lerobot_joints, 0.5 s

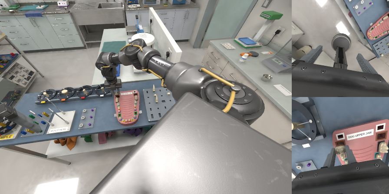R joints 83 19 -114 49 -65 12 -18, 642 -296 77, 0 0 -100, -62 -79 0, 31. L joints 138 20 -100 126 -67 40 -160, 371 113 463, 0 0 -100, 0 -100 0, 110. Torso joints 912. Base. Head -47 52. Camera 102 -55 718, 43 -45 -78, -73 -69 0
{"right_j1.pos": 82.5, "right_j2.pos": 19.4, "right_j3.pos": -114.5, "right_j4.pos": 49.4, "right_j5.pos": -64.5, "right_j6.pos": 11.6, "right_j7.pos": -17.8, "right_grip.pos": 28, "left_j1.pos": 137.7, "left_j2.pos": 19.6, "left_j3.pos": -100.1, "left_j4.pos": 125.6, "left_j5.pos": -66.7, "left_j6.pos": 39.8, "left_j7.pos": -159.6, "left_grip.pos": 100, "t1.pos": 912.3, "forward.pos": 0.0, "left.pos": 0.0, "turn_left.pos": 0.0, "pan.pos": -46.6, "tilt.pos": 51.6}

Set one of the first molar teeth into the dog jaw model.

{"right_j1.pos": 79.4, "right_j2.pos": 17.6, "right_j3.pos": -115.7, "right_j4.pos": 44.4, "right_j5.pos": -62.0, "right_j6.pos": 12.6, "right_j7.pos": -19.7, "right_grip.pos": 0, "left_j1.pos": 137.7, "left_j2.pos": 19.6, "left_j3.pos": -100.1, "left_j4.pos": 125.6, "left_j5.pos": -66.7, "left_j6.pos": 39.8, "left_j7.pos": -159.5, "left_grip.pos": 100, "t1.pos": 912.3, "forward.pos": 0.1, "left.pos": 0.0, "turn_left.pos": 0.0, "pan.pos": -46.6, "tilt.pos": 51.6}
